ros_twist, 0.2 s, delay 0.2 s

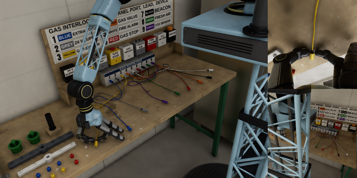R 462 478 8, -10 -1 -99, -63 -77 7, 13, tips 0 -19 158, 30 122 159, 0 17 160, -30 125 157. Base. Camera -261 834 757, 65 -55 -53, -69 -72 -9

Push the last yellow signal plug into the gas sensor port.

twist: {linear: {x: 0.000, y: 0.000, z: 0.000}, angular: {x: 0.00, y: 0.00, z: 0.00}}
gripper: {position: 0.011}
thumb: {thumb_x: 0.000, thumb_y: 0.013, thumb_z: -0.002}
index: {index_x: 0.000, index_y: -0.006, index_z: 0.011}
middle: {middle_x: 0.000, middle_y: -0.010, middle_z: 0.000}
ring: {ring_x: 0.000, ring_y: 0.000, ring_z: 0.000}
cmd_vel: {linear: {x: 0.000, y: 0.000}, angular: {z: 0.00}}
